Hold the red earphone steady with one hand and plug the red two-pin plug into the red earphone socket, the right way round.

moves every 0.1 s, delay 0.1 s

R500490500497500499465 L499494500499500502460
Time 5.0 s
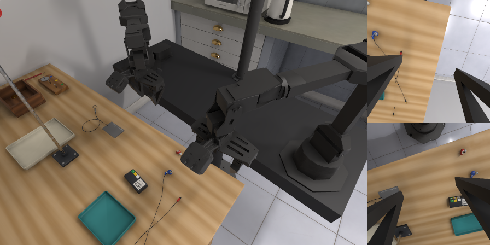C547 R466621386500600502573501432066 L520618323502600500573499432066

R502493499496505498500 L496498499501499500460
R505499498495514495500 L490504497504499497460
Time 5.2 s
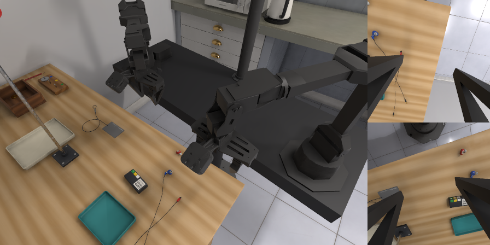C547 R466621386500600502573501432051 L520618323502600500573499432048

R510505496492527490500 L481513494508498492487
R514509493489540485500 L472522491512497489500
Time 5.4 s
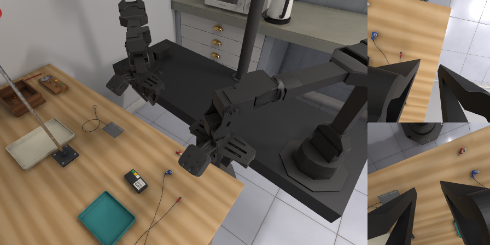C547 R467624385501600502567500426031 L518620323504600503573499432020

R517513491488548482500 L466529490514496487500
R519516491489552479500 L463533490515496488500
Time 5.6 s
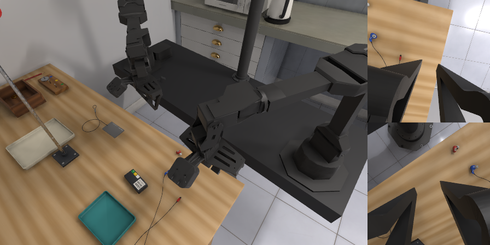C547 R469629384508600496547493412031 L514624321512599510574498433020

R521518491491553478500 L463535490514497489500
R521518490492553476500 L464536490514498491500
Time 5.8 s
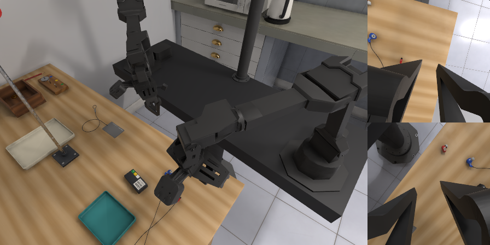C547 R472634383516598489518486403031 L509631320519596518575498434020

R521518488493553475500 L464537490513499493500
R522519487494553475500 L464538491511500495500
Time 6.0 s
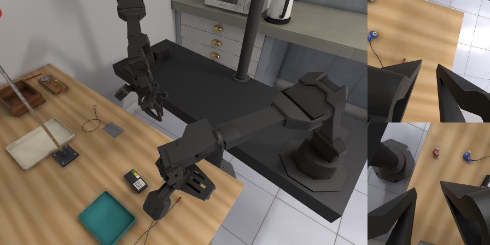C547 R475640382523595481485484402031 L503637318525593526576498435020

R523521486496552474500 L465540493510500498500
R525523486497551473500 L466541496508500500500
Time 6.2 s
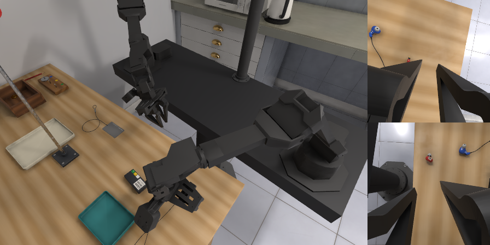C547 R478646380528592472453487412031 L498645317528591532576499435020

R525526484497546474500 L471539499506500501500
R523531483498540477500 L477535501504500502500
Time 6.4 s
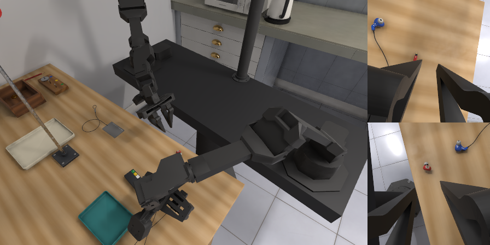C547 R482651378532587462429496430031 L493653316529589536576502435020

R519531484499530483500 L483527502
R515525487499519489500 L487518503
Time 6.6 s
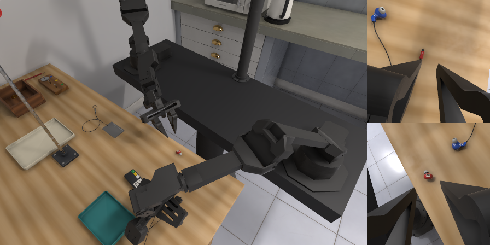C547 R485657375533583455415505448031 L490660316530588538576503435020

R510514490 L490508503
R506505493 L492500502
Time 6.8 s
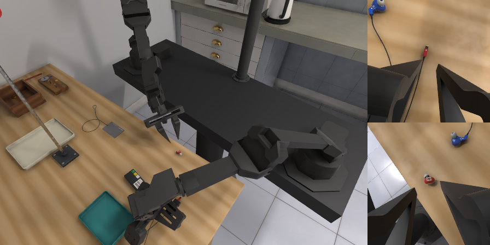C547 R487661374533581452410510457031 L489664317530587539576503435020

hold
hold
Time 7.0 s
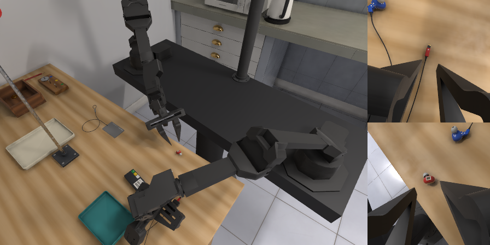C547 R488664374532581452410511458031 L489665317530587539576503435020

R503492494 L495493501
R504494493497500500500 L497494504
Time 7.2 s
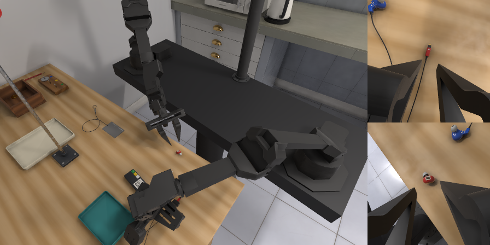C547 R488664374532581452410511458031 L489665317530587539576503435020

R506498490497499500500 L499495508499501503500
R507502487497497501500 L502501512499502502500
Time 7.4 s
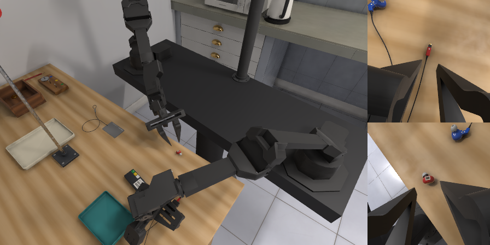C547 R488665373532581452410511458031 L489666317530587539576503435020

R509506484497497502500 L501500513
R508507483 L500499511
